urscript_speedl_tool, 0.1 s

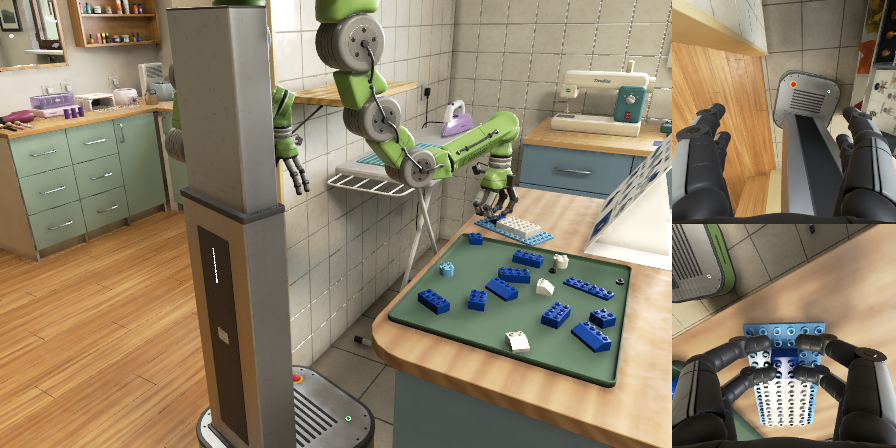R 443 529 1336, 1 100 -1, 83 0 56, 23, tips 18 -20 131, 18 19 131, -18 17 128, -18 -16 128. L -164 472 1478, 0 100 0, 80 0 -59, 126, tips 18 74 147, 18 -74 147, -18 -74 147, -18 74 147. Base. Camera 549, 0 38 93, 100 1 0

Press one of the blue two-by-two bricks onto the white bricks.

speedl(in_tool([0.001, 0.009, -0.007, 0.02, -0.01, 0.01]), a=5) # right
rq_move(165) # right
set_thumb([0.000, -0.013, 0.005]) # right
set_index([0.000, 0.000, 0.000]) # right
set_middle([0.000, 0.027, 0.007]) # right
set_ring([0.000, -0.033, 0.009]) # right
speedl(in_tool([0.005, 0.003, 0.001, 0.00, 0.00, 0.00]), a=5) # left
rq_move(0) # left
set_thumb([0.000, 0.000, 0.000]) # left
set_index([0.000, 0.000, 0.000]) # left
set_middle([0.000, 0.000, 0.000]) # left
set_ring([0.000, 0.000, 0.000]) # left
set_base([0.000, 0.000, 0.00])
